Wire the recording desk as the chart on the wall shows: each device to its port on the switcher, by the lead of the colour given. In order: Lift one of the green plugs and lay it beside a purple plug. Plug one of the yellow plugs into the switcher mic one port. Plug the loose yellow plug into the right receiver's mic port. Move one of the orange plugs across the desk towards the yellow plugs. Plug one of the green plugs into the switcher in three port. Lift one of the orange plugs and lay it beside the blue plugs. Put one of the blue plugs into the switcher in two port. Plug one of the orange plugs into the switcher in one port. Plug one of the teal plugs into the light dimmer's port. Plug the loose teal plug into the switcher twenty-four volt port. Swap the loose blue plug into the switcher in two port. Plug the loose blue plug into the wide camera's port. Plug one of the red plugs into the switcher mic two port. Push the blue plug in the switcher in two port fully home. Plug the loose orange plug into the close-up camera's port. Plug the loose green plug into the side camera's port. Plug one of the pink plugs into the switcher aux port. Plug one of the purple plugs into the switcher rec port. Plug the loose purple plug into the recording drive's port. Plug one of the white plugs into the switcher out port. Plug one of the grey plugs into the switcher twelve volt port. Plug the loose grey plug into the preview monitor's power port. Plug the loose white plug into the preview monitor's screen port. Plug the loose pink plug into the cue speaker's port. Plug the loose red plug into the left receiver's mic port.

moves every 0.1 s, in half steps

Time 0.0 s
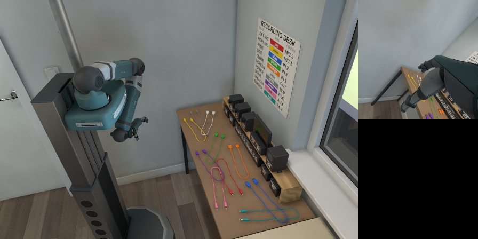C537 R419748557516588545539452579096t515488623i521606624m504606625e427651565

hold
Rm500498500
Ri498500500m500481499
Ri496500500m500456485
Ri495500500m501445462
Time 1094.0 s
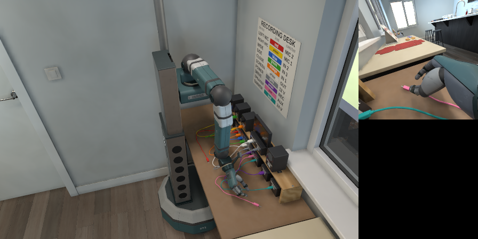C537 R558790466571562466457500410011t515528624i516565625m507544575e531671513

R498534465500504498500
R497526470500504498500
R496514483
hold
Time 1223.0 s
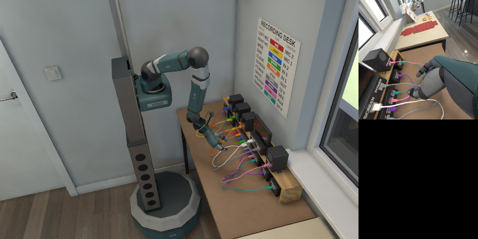C537 R537755521580558514493532406025t515520624i515574625m507544574e508631534

R437482471500516500500
R452488478500514500500
R467492484500510500500
R483496492
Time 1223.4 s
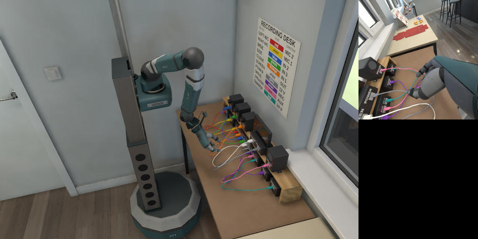C537 R528753517581558508485532407025t515520624i515574625m507544574e502629529

hold
hold
hold
hold
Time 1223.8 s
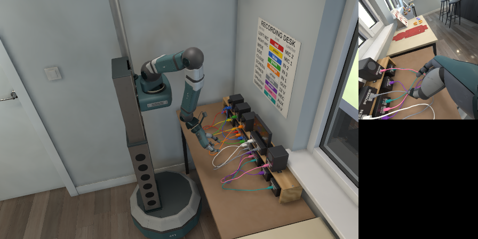C537 R528753517581558507485532407025t515520624i515574625m507544574e502629529

hold
hold
hold
hold
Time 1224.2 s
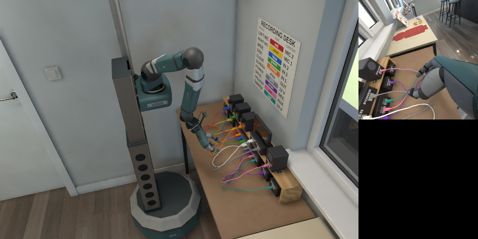C537 R528753517581558507485532407025t515520624i515574625m507544574e502629529

done
